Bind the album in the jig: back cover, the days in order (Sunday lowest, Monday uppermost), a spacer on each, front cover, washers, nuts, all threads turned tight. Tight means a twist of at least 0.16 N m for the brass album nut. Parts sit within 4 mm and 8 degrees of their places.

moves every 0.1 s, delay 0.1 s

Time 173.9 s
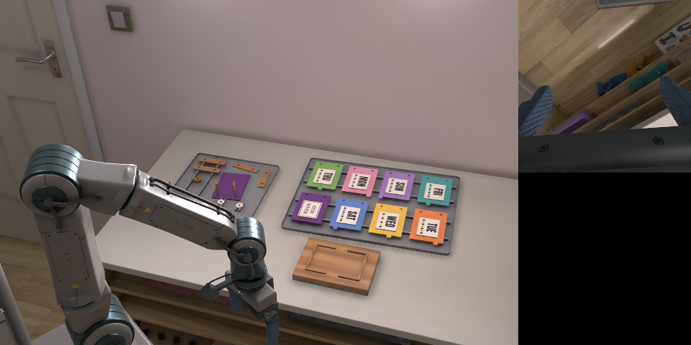C536 R474764483501600500439501580110e398661477

hold
B496500495
B487500481
B474501462
B463502444
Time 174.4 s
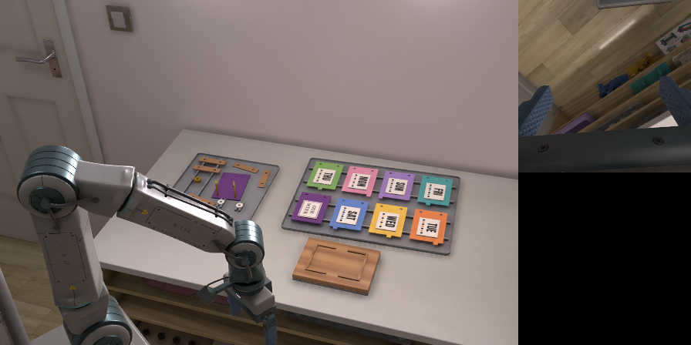C536 R473765479501600499442501581110e397661476

R499499498 B455503434
B452503431
B454503434
B460502443
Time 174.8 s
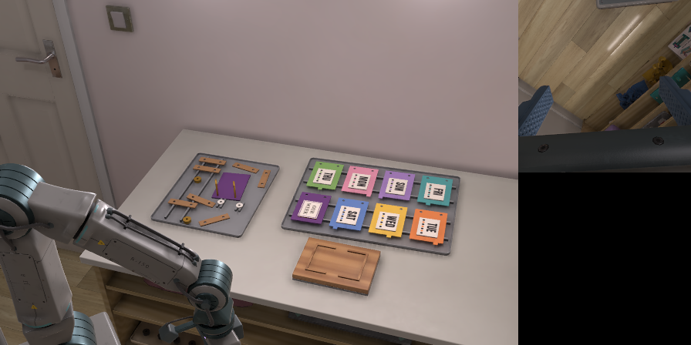C536 R457764453501600500457501590110e383661464

B470501457
B483501476
R501501501 B497500491
R502501502 B512500496
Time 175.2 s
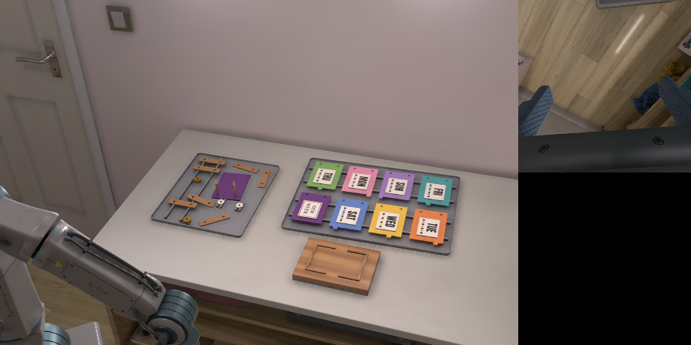C536 R446764439501600500467501595110e371661457

B525500490
B538500482
B548499474
R501500499 B558499469
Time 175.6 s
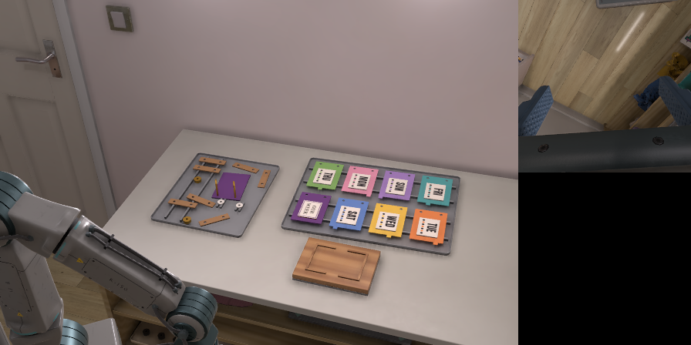C536 R456764441501600499470501595110e379661460

B564498466
B569498466
B570498465
B569498467
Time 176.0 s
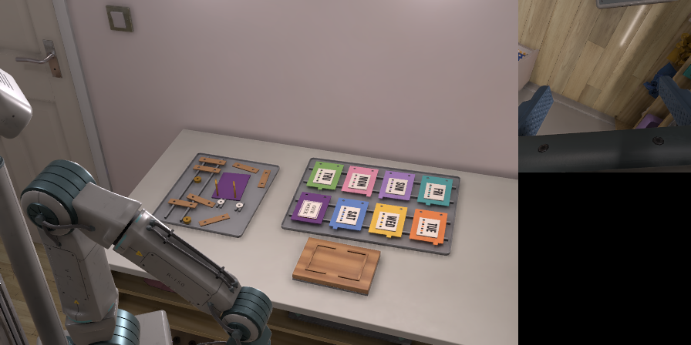C536 R479764439501600499479501598110e403661465

B564498468
B558498472
R499500500 B549499477
B538499482
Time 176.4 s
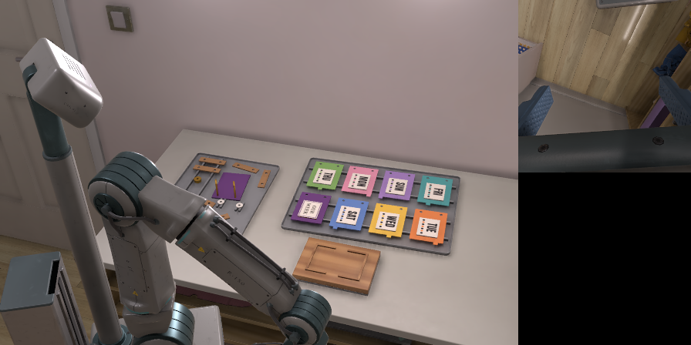C536 R501764436500600499488501599110e429661469

B526499488
B513500494
B504500504
B501500515
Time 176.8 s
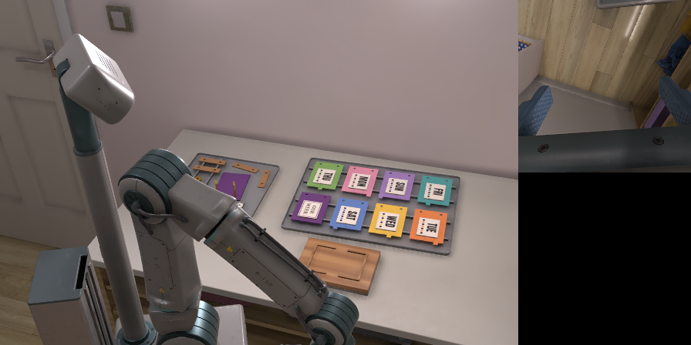C536 R509765434500600499491501600110e441661469

B504500527
R501500501 B507500540
B509500550
R500500501 B511500559
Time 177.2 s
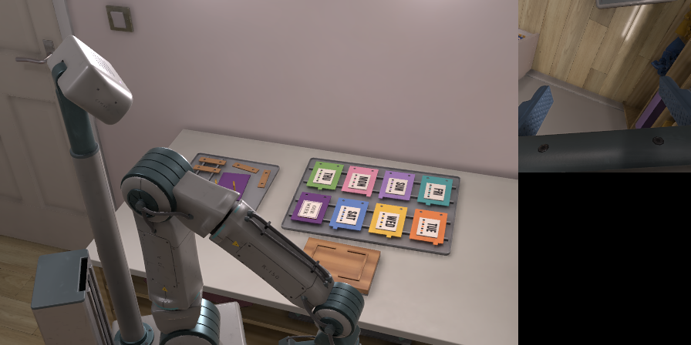C536 R513764441501600499483501599110e442661471

B513500567
B514501574
B515501581
B515501585
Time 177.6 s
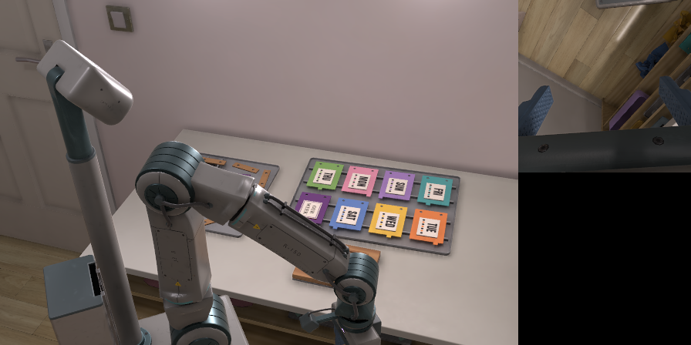C536 R523764459501600500465501594110e447661474

B516501586
B516501587
R500500501 B516501586
B515501584
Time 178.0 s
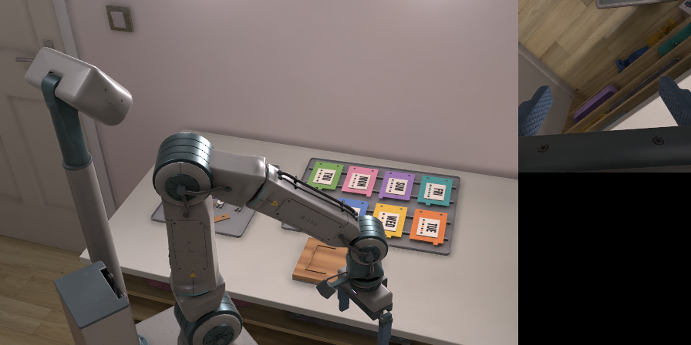C536 R529764484501600500444501583110e452661480

B514501579
B513501572
B512501564
R500500499 B510501554
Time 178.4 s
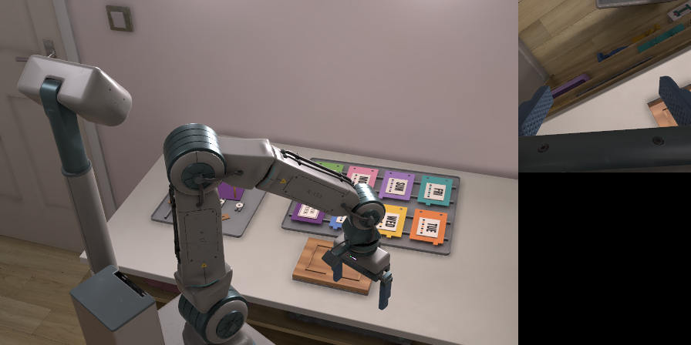C536 R530764507501600500427501569110e455661487

B508500543
B506500532
B504500520
B503500510
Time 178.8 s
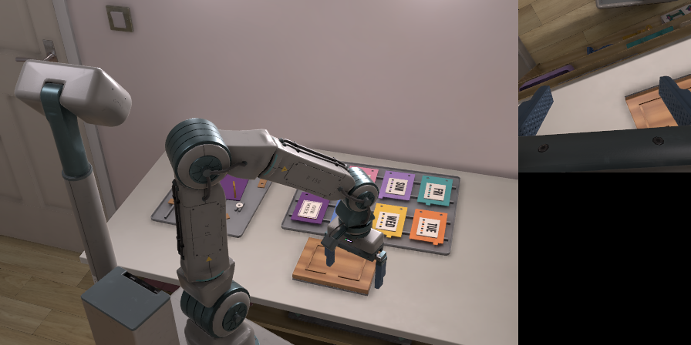C536 R528765519501600500420501560110e456661491

R500499499 B505500511
B512500524
B520501545
R501501502 B527502561
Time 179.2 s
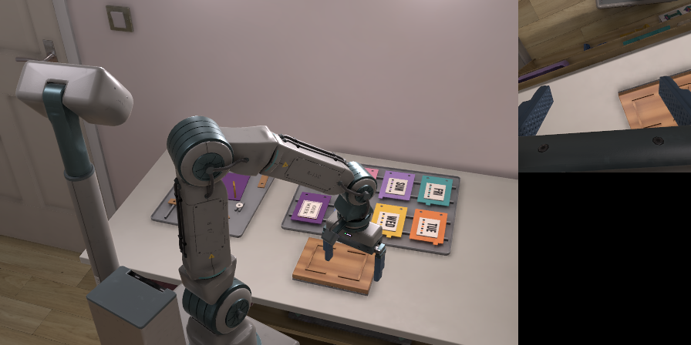C536 R528764525501600500417501556110e457661493

B531502570
R500500501 B532502570
B531502565
B526502556
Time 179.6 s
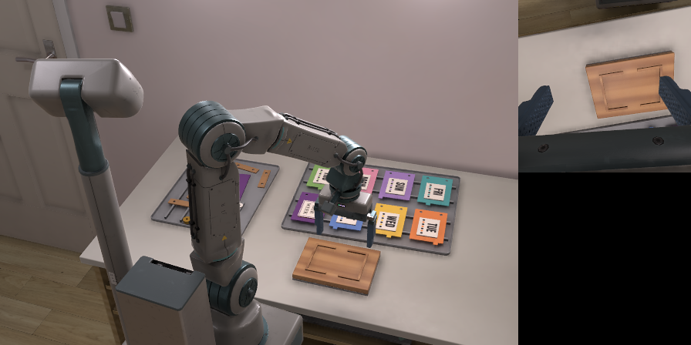C536 R525764551501600500408501540110e461661506

B519501540
B509501520
R500500498
hold
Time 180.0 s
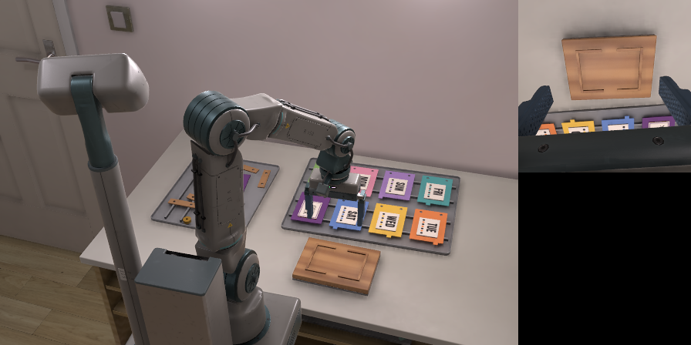C536 R522764564501600500405501530110e463661514

hold
R500500500
hold
hold
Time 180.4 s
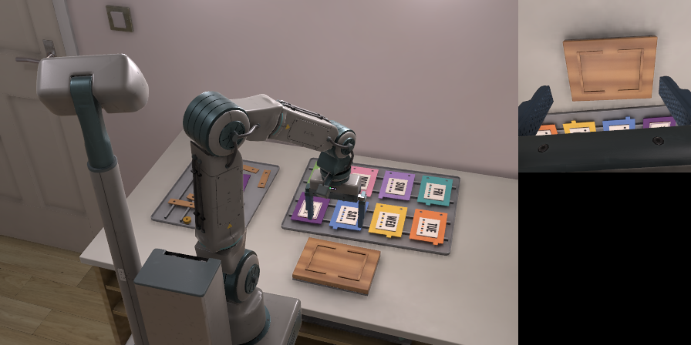C536 R522764563501600500405501531110e463661514

hold
R494503510500500500488 B500500500
R487506521
R478510537500499500500
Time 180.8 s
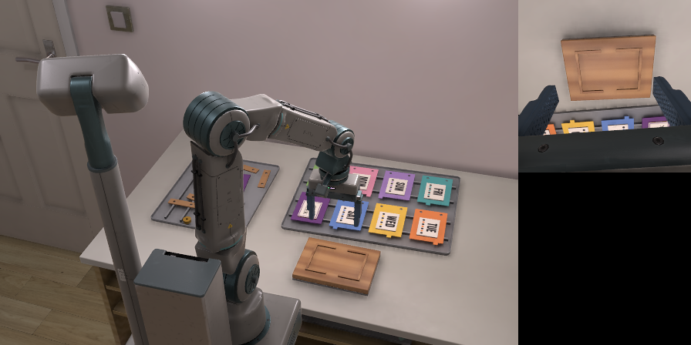C536 R520765565501600500405501531098e463661514

R472513549
R467515557500499500500
R465516559500499500500
R465516559
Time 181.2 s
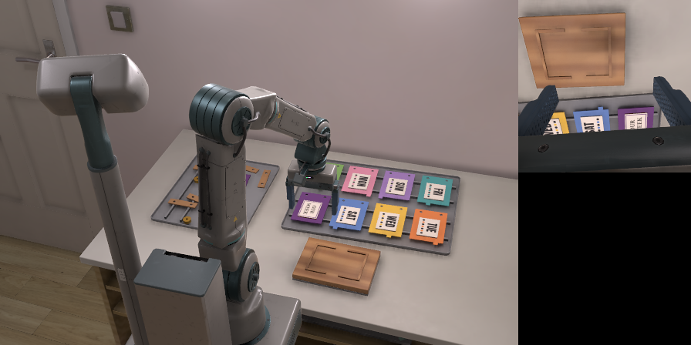C536 R507771584501600500404501529098e465661523

R465516560500499500500
R465516561500498500500
R464516561
R465516560501499501500
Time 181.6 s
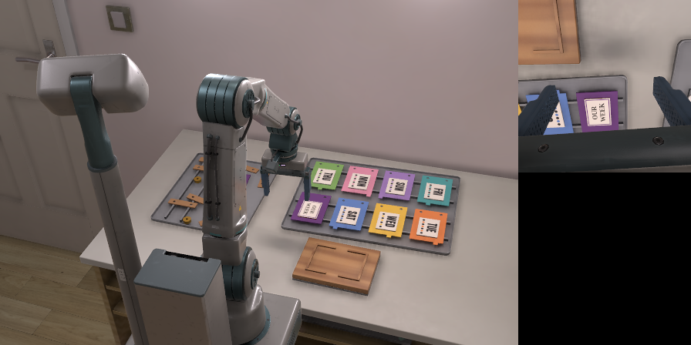C536 R491777607501600499404501527098e466664539

R465516560501499501500
R465516560
R465516560501499500500
R465516560501499500500
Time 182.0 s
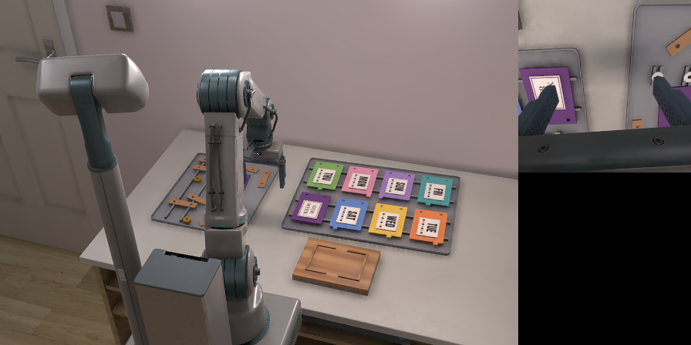C536 R475784630500600499404500526098e463671558

R466516560501498500500
R466516560
R467517558
R472518550500499500500
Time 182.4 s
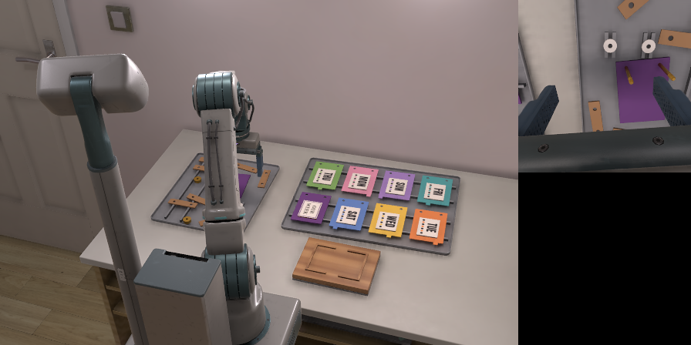C536 R459790653500600500403500524098e458682576

R478517540
R485514527501499500500
R491510517
R496505508
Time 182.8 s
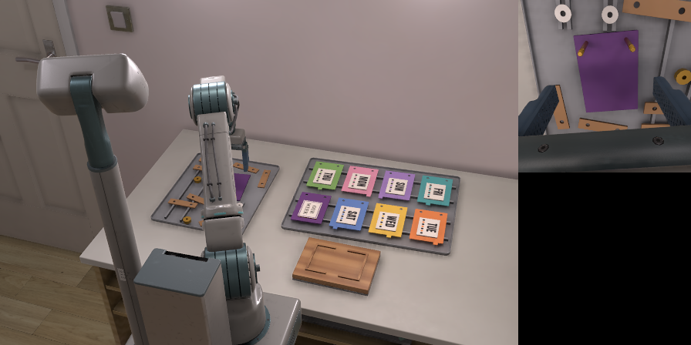C536 R450797667500600500403500523098e453695589

hold
hold
hold
hold
R501510501
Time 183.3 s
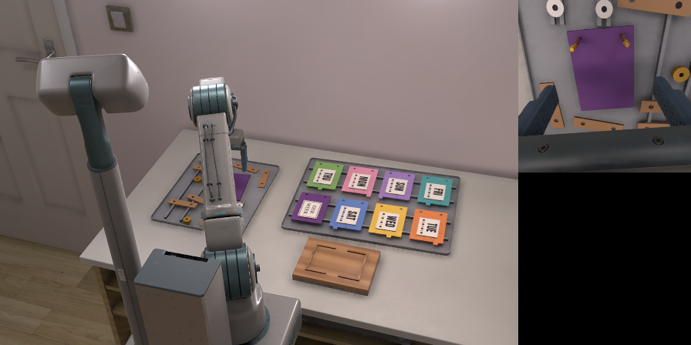C536 R449798668500600500403500523098e452697590

R502521504
R503532506
R503533507
R503528505
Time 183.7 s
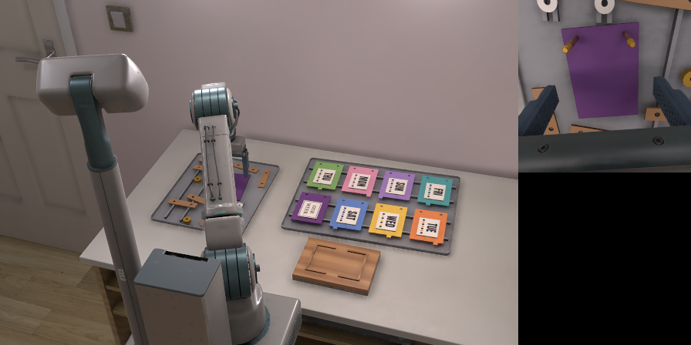C536 R450807670500600500403500523098e452701593

R502519504
R501509502
hold
hold
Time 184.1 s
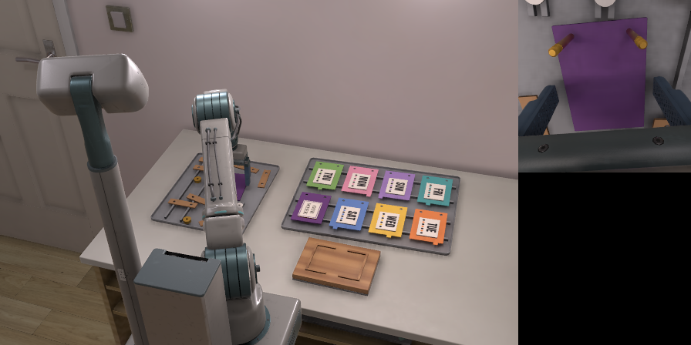C536 R450814671500600500403500523098e452706597

R500504500
R500509500500501500500
R500511500
R500508500
R500505500
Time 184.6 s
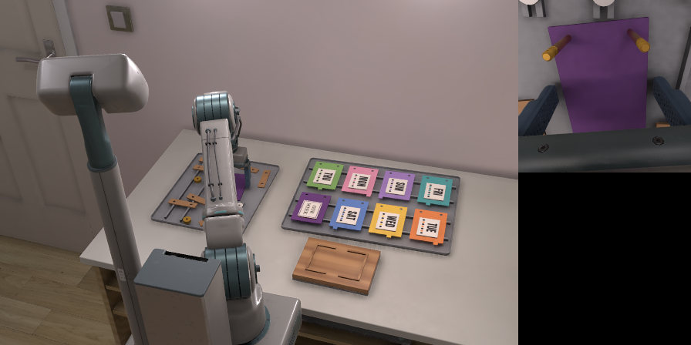C536 R450816671500600500403500524098e452708598

hold
hold
R501500500500500500487
hold
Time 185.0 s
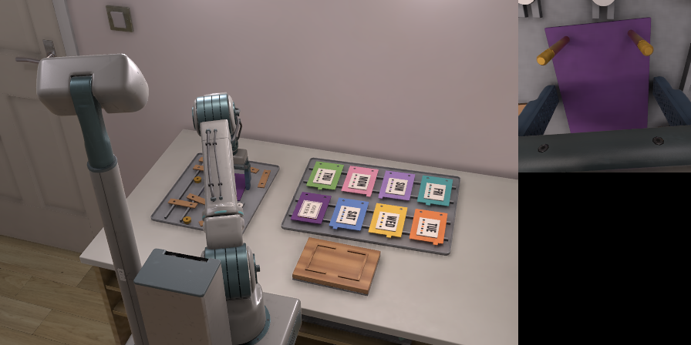C536 R450818671500600500403500524098e452708598

R500500500
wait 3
R501489499
R503477497500501500500
R511471486500507500500
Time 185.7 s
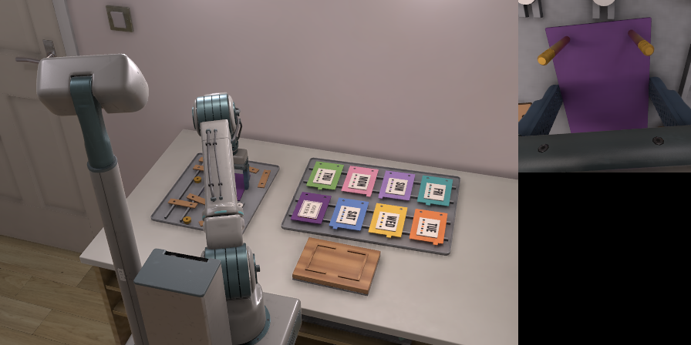C536 R450817671500600500403500524089e452708598

R521475472499513500500
R533484457499521500500
R541490448500526500500e509466472
R545495443500528500500e510469471
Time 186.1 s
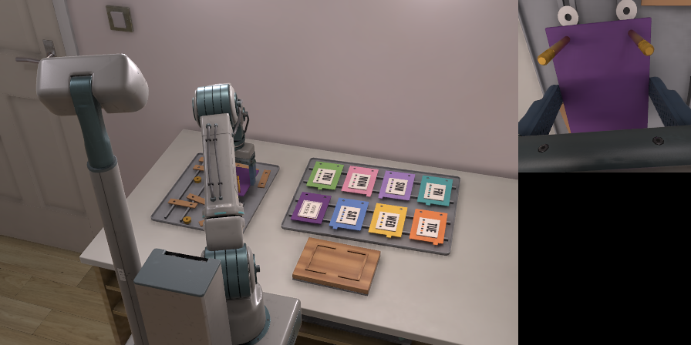C536 R459807662500600500408500540089e455696590

R545496442500528500500e511472472
R545497442499528500500
R545498442499528500500
R545500443499529500500
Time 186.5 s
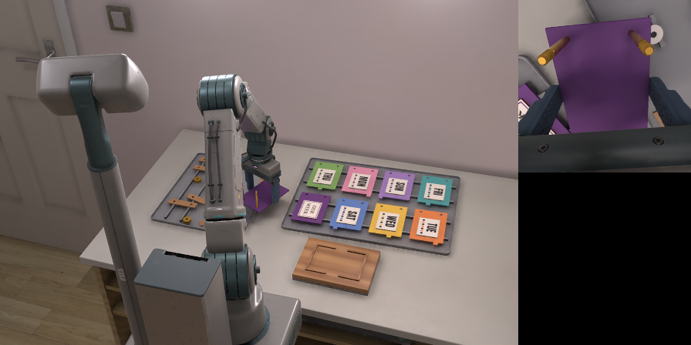C536 R478805640500600500431500572089e461685579

R545501443500529500500
R545501443500528500500
R545501442500528500500
R545501443499528500500
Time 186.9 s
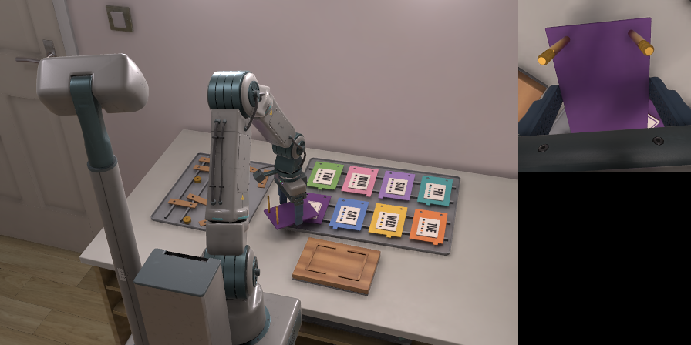C536 R498806619500600501464499593089e468678571

R545502443499528500500
R544502444499528500500
R543502445500528500500
R538503452500524500500
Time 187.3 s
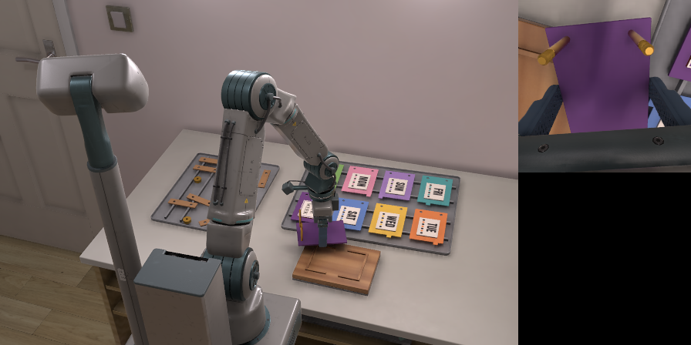C536 R518806597500600500503500600089e477676565

R531505460500520500500
R522506472499514500500
R514505482499509499500
R506503492
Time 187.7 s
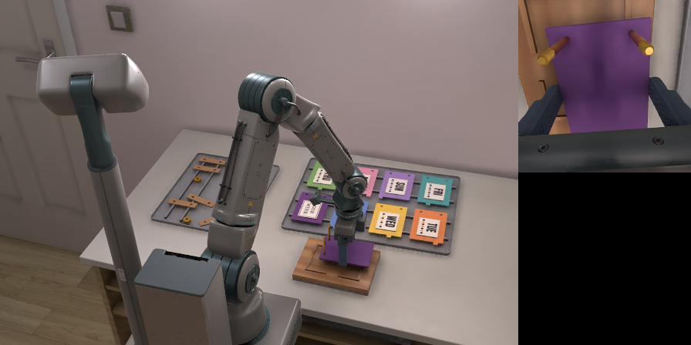C536 R532808581499600500532500595089e486677561

R502501498500501500500
R500499500
hold
hold
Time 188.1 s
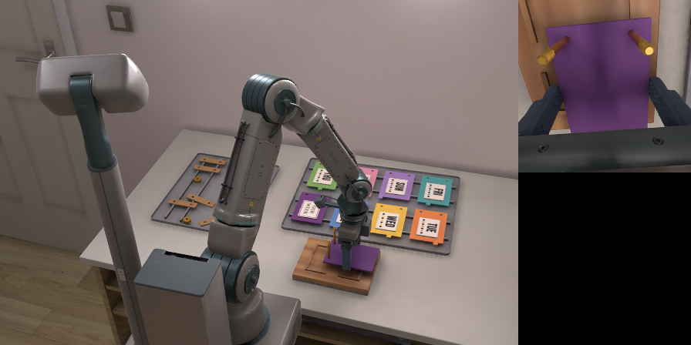C536 R534809579500600500535500594089e487677562

hold
R489502500
R479504499
R475505499
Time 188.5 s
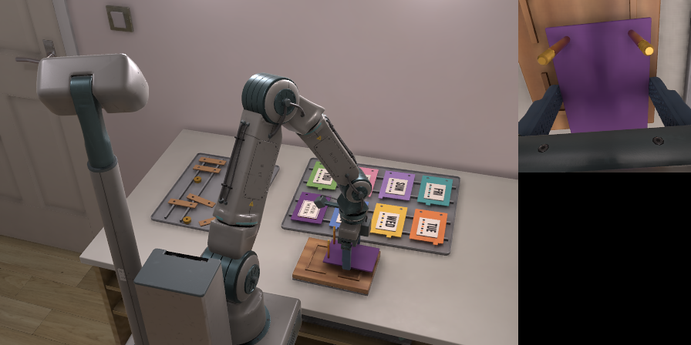C536 R533809579500600500535500594089e487677561

R480504499
R488504500
R496504500
R500504500
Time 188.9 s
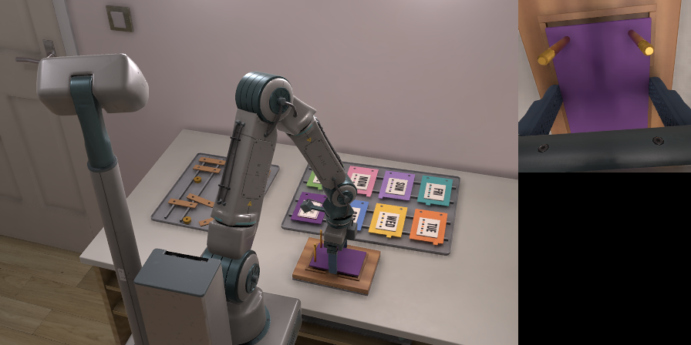C536 R525811578500600500535500594089e484676561

R501504500
R500503500
R499504499
hold
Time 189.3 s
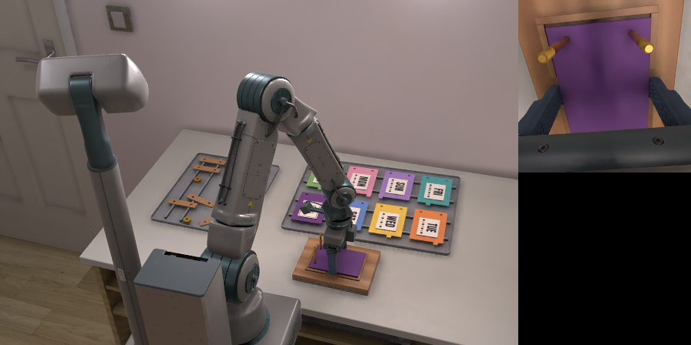C536 R525812578501600500535500594089e485676562

hold
hold
R500499500500500501500
R500496500
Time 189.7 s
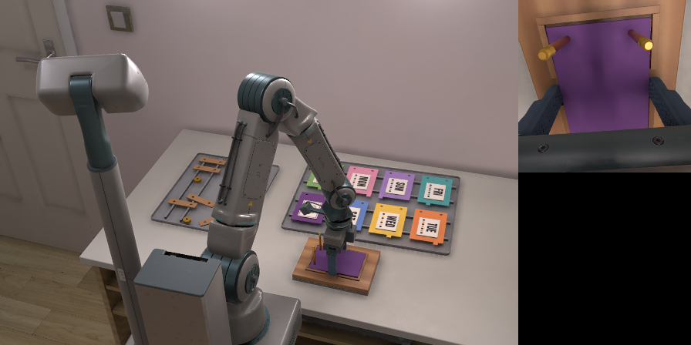C536 R525812578500600500535500594089e485676562

R500496501501500502500
R499498501502500503500
R499502501
R500503500
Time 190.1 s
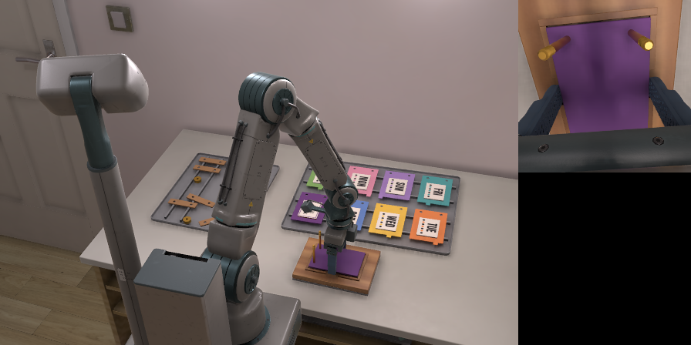C536 R524812578497600502535500594089e486676560

R500503500
R500503500
hold
hold
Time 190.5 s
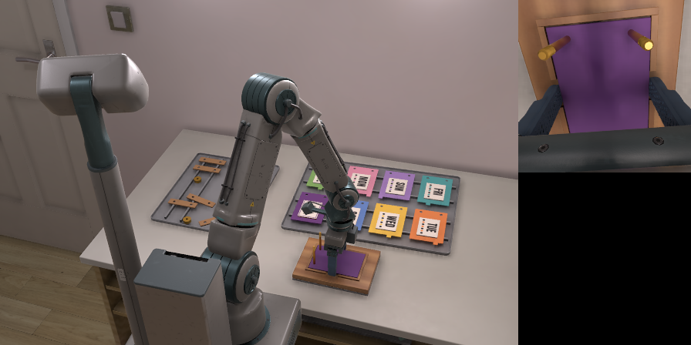C536 R524813578497600502535499594089e487677561

hold
R500500500500500500510
R500500500500500500507
hold
hold
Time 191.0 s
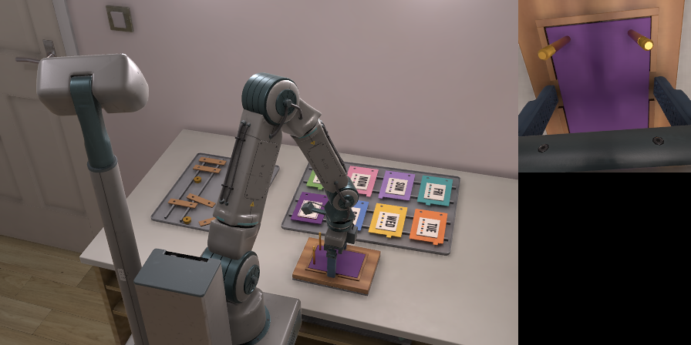C536 R524813578497600502535500594096e487677561

R500494500
R500484499
R500471500
R500459500
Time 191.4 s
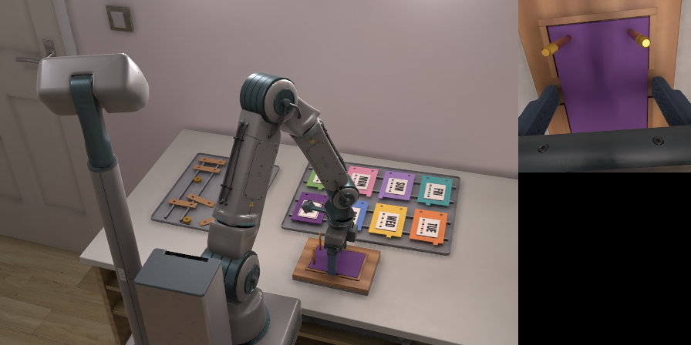C536 R524810578497600502535500594096e485675560

R504455506500504501500
R512459516500510501500
R523473532500517501500
R533488546500524500500
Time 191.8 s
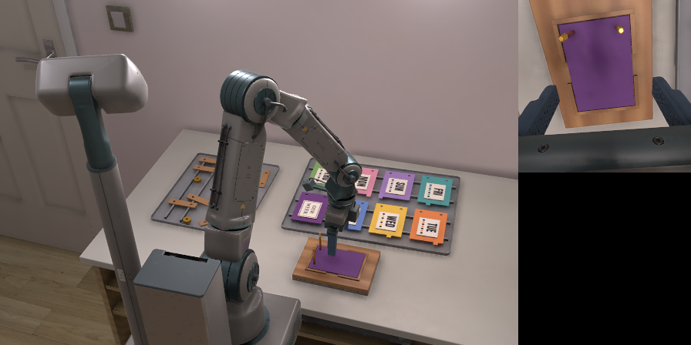C536 R526794581496600502540499591096e477669551

R539501553500529500503
R541507556500531501500
R541510555500531501500
R541513555501530500500
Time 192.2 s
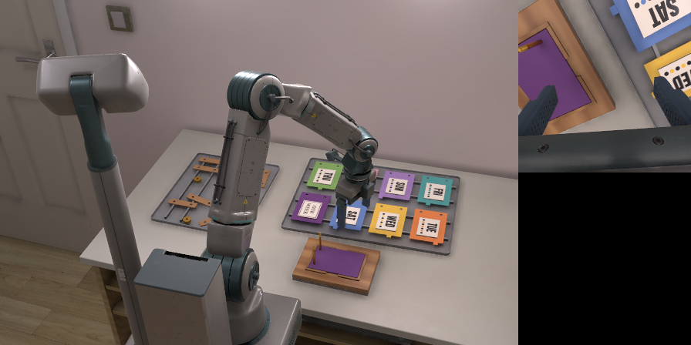C536 R539792601497600503571500571099e480678566

R540516554501530499500
R540518554501530500500
R541518554501530500500
R541518554501530500500
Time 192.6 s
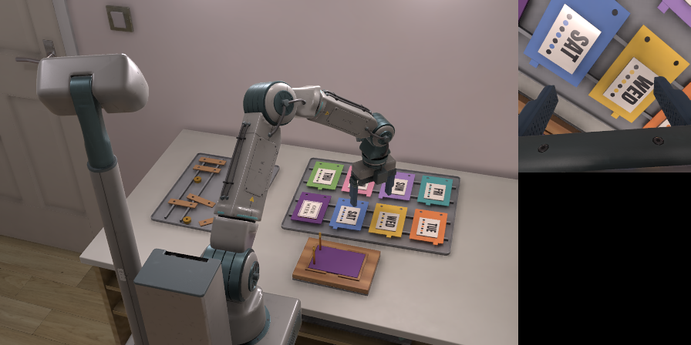C536 R553797624498600505593500536099e487695584

R540518553501530499500
R540518552501529499500
R537518547501526499500
R531519539501522499500
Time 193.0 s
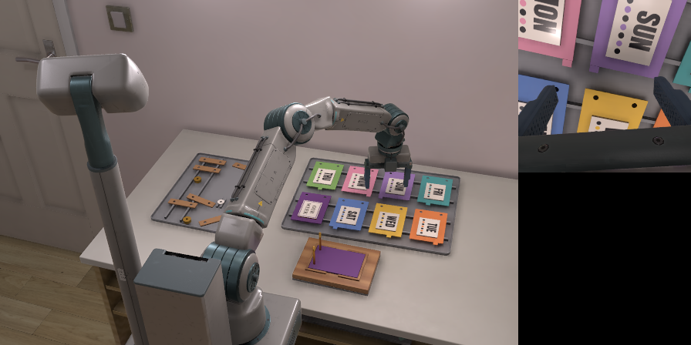C536 R567804647500600506600500495099e498719595

R523517528501516499500
R516513518501511499500
R510508510501506500500
hold
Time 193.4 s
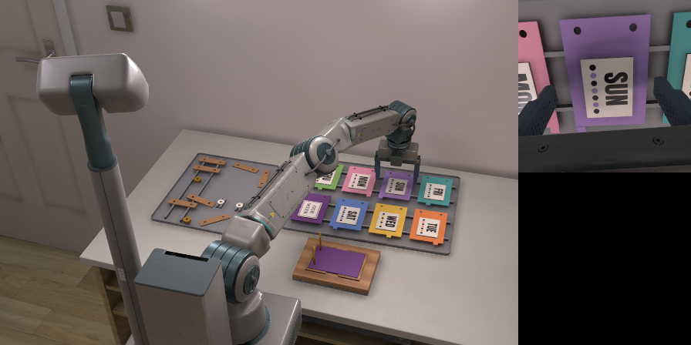C536 R576811660502600506596500471099e512743595

hold
hold
hold
R499505498
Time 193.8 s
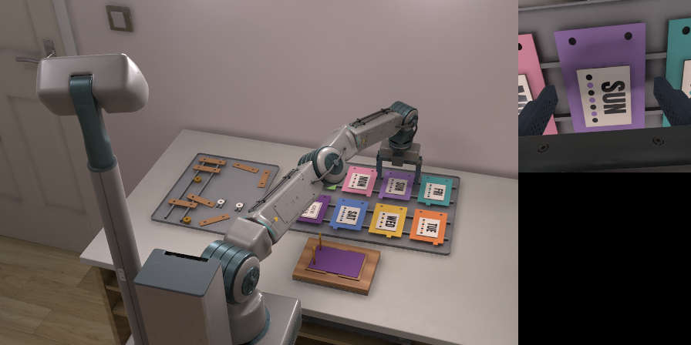C536 R577812661502600506595500469099e515747593

R498509495
R498511496
R500509498
R500506500
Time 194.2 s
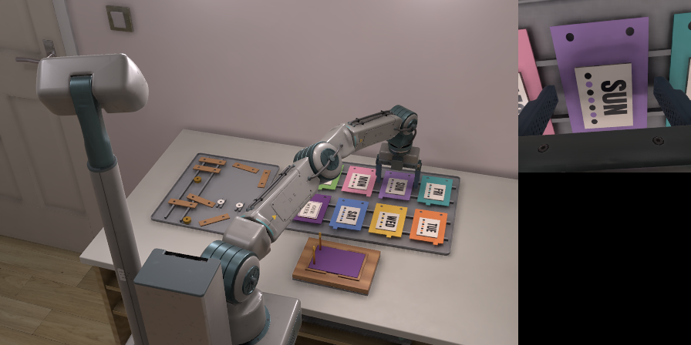C536 R576815660502600506595500470099e512745595

R500503500
hold
hold
R500500500500500500497
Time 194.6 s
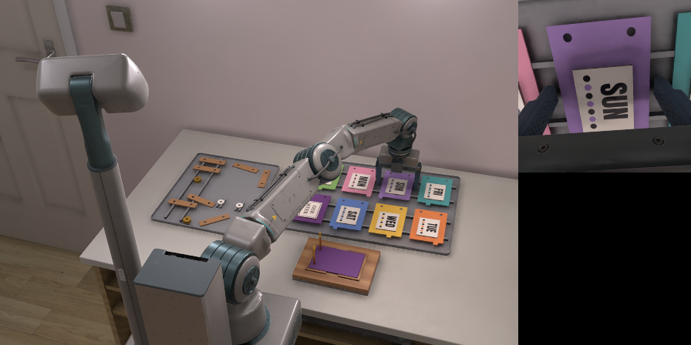C536 R576817659502600506595500470099e512746595

R500500500500500499496
hold
R500499500500500500497
hold
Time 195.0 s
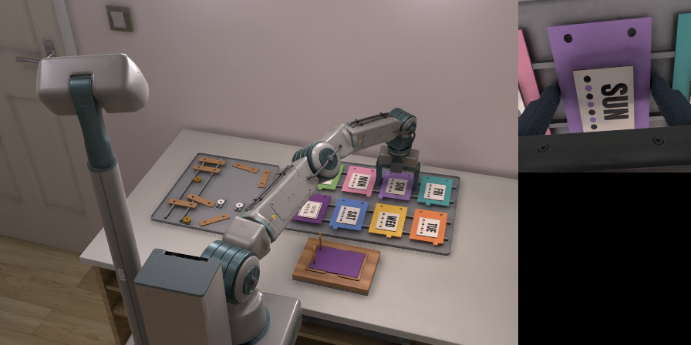C536 R576817660503600506595499470092e512745595

R500500499500500500497
hold
R500500500500500500497
R501500500
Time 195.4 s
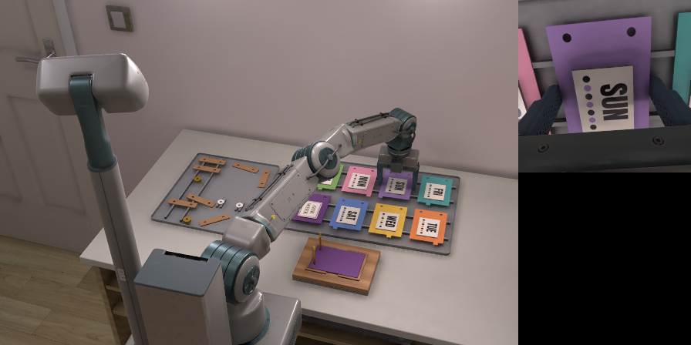C536 R576816659503600506595500470087e512745595

hold
hold
hold
R499489500
R498478498500499500500
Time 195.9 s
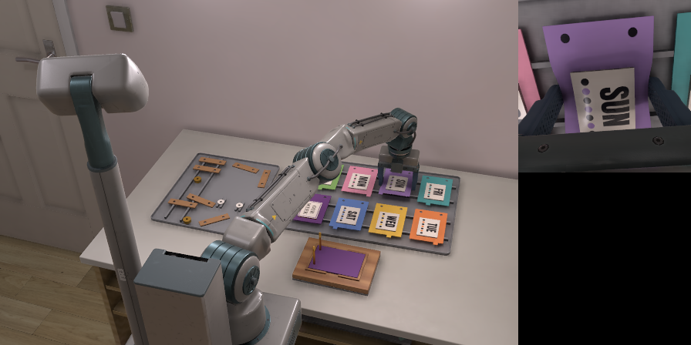C536 R576817659502600506595500470087e512745595

R493468491500495500500
R487468481500490500500
R477469471500483500500e464438504
R470472461499478500500e461436498
